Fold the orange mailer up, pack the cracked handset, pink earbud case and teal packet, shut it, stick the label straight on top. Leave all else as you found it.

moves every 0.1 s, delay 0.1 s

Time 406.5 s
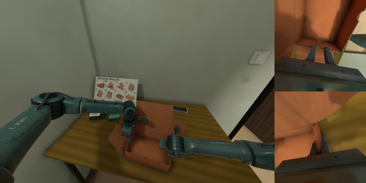C529 R547639328513589543596500472009e607569278 L492627333499600495472495404026e422553316 E511529

R497514502
R497519502
R497520501500499500507
hold
R497518501499499500500
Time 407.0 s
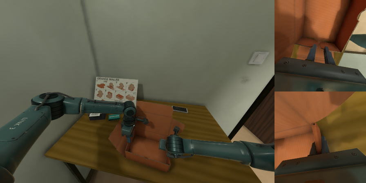C529 R547640328513589544596500471010e606570279 L492627333499600496472496404026e422553316 E511529

R497515502500499500507
hold
hold
R498514502501499500510 L499485499498500500524
R498514502501499499504 L498459500
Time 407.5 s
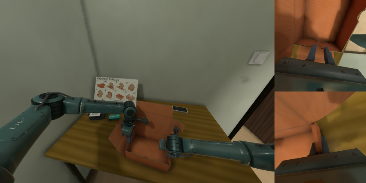C529 R546641328512590543596500472014e606570279 L491627333499600495472495404026e421552316 E511529

R500513502502500498500e495507501 L497442504500495499500e490470498
Re495505502 L493444506500489499500e488470496
L485465511500479499500
L479485515501471498500
R500513502 L477500516501468498500
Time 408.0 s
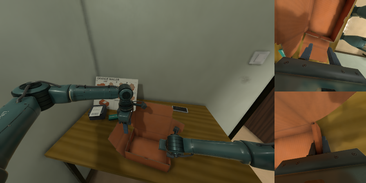C529 R546641328511590542596501473014e606569279 L487603335501600495493496400050e413542313 E511529

L477504517501467497500
L476506517501466497500
L476506517502467498500
R502511501 L475506517502467498500e483499489
R504510500 L476505517502467497500
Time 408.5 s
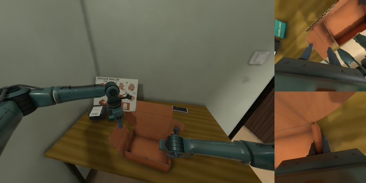C529 R546641328511590542596501473014e607569279 L474605343508600502550498414050e403543307 E511529

R504509500 L475505516501467497500
L476506515501468497500
L477509516502467497500
L481516514503469495500
L492533508506478491500
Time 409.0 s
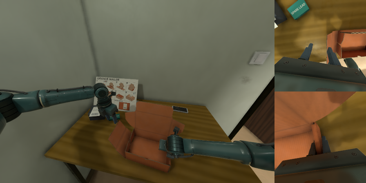C529 R546641328512590542596500473014e607569278 L462608351511599510590495457050e395546300 E511529

L505545501509487488500e488518488
L522528494508494487500e492512492
L536500490507497487500e500506499
L544486488506498487500e501503501
L546487487506498487500e504503504
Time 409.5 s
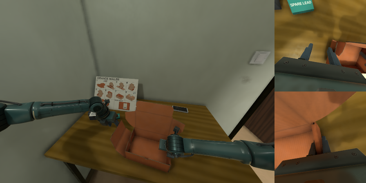C529 R547641328512590542596500472014e607569278 L470618349528592526594479473049e392551297 E511529

L550494486505498485500
L550501486504498485500
L540508489502499485500
L527515492499500488500
L516520496498500493500
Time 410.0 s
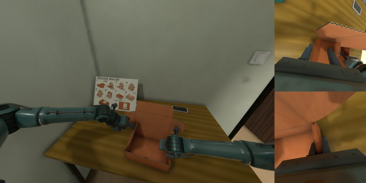C529 R546641328512590542596500472014e606569278 L492617342550580533587457474050e396558300 E511529

L513521497499500498500
L510521497501500506500
L510521497503501514500
L508520498505501519500e529503520
L505519499506500521500e534501521
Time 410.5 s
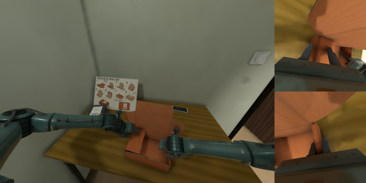C529 R547641328512590542596500472014e607569278 L499627341544583534589464473050e405563306 E511529

L503521500506500522500
L502524501505500520500
L502525501504500515500
L501523500502500510500
L501515500
